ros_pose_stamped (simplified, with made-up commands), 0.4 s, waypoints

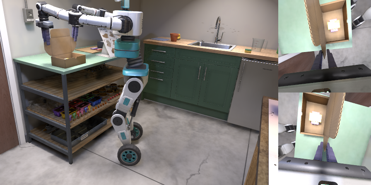R 512 -105 1028, 13 6 -99, 90 -43 9, 14. L 632 149 1030, 4 -13 -99, -90 43 -9, 19. Base. Camera -134 1727 1307, 3 -93 -37, -100 -6 5
right_pose: {position: {x: 0.5118, y: -0.1048, z: 1.0285}, orientation: {x: 0.841, y: 0.536, z: 0.070, w: 0.011}}
right_gripper: {position: 0.0139}
left_pose: {position: {x: 0.6318, y: 0.1486, z: 1.0298}, orientation: {x: 0.531, y: -0.845, z: 0.066, w: 0.019}}
left_gripper: {position: 0.0191}
base: {forward: 0.0000, left: 0.0000, turn_left: 0.000}

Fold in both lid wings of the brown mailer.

right_pose: {position: {x: 0.5111, y: -0.1042, z: 1.0292}, orientation: {x: 0.846, y: 0.528, z: 0.069, w: 0.011}}
right_gripper: {position: 0.0000}
left_pose: {position: {x: 0.6311, y: 0.1491, z: 1.0293}, orientation: {x: 0.538, y: -0.840, z: 0.066, w: 0.019}}
left_gripper: {position: 0.0000}
base: {forward: 0.0001, left: 0.0000, turn_left: 0.000}
